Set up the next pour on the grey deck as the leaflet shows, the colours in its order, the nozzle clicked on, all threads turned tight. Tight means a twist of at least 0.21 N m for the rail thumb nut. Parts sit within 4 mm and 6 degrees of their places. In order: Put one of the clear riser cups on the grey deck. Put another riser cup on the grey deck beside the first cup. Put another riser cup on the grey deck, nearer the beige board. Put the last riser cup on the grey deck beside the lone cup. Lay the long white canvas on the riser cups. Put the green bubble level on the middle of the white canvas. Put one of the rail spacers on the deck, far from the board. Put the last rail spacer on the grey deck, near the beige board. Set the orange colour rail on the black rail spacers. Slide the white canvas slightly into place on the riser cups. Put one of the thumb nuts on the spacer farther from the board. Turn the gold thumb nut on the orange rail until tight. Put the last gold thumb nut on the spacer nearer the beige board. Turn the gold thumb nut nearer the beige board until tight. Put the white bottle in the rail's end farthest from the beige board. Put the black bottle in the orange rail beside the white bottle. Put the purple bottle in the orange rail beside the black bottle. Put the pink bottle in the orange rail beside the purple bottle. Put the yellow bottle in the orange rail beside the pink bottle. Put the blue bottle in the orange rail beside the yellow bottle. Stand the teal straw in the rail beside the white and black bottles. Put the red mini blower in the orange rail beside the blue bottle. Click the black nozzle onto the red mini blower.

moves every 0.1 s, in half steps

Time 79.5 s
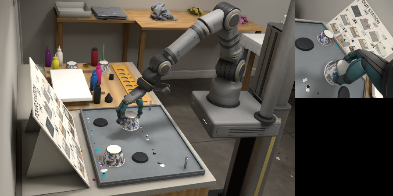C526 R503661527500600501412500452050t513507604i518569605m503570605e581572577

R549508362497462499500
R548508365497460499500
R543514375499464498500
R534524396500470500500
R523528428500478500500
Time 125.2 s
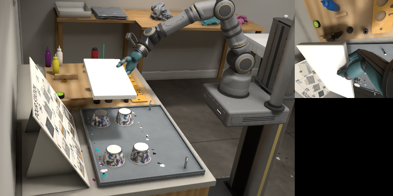C526 R487636578439500421500600500012t512527604i516552604m504552604e587573619

B481521500
B491510500
hold
hold
hold
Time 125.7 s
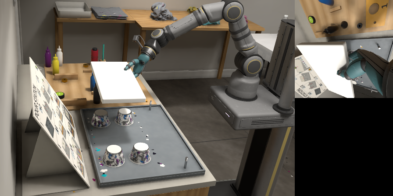C526 R493636575439500421500600500012t512527604i516552604m504552604e593573615

hold
hold
hold
R508518471
R515536440
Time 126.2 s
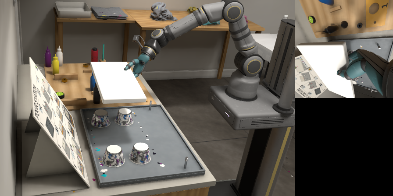C526 R493636574439500421500600500012t512527604i517552604m504552604e593573615

R525558404t505528487m499491497
R529570388
R531578378
R532580380
R528578397
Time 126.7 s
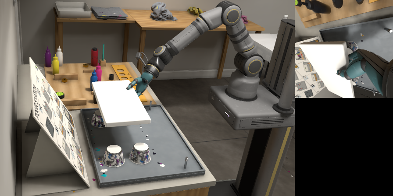C526 R498649553439500421500600500012t513527604i516552604m502552604e589577609

R521572423
R515550455
R508528477
hold
hold
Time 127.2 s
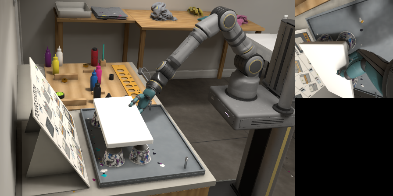C526 R501659543439500421500600500012t513527604i516552604m502552605e585581605

hold
R499498503
hold
R498500507
R497504510
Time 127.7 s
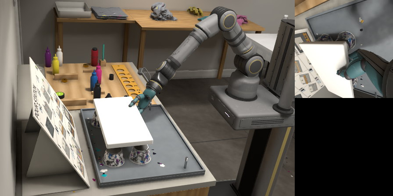C526 R501659543439500421500600500012t513527604i516552604m502552605e585581605

R498508512t503528487i501486495m501492497
R498510512
R497510510
R497512508
R498512505i499488496
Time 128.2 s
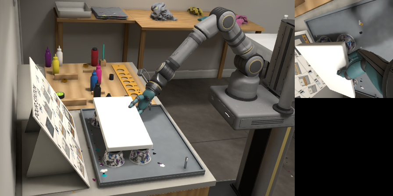C526 R501661544439500421500600500013t512527604i519551604m503553605e584582605

R499512503
R501512502
R501514502
R501514502
R499514503
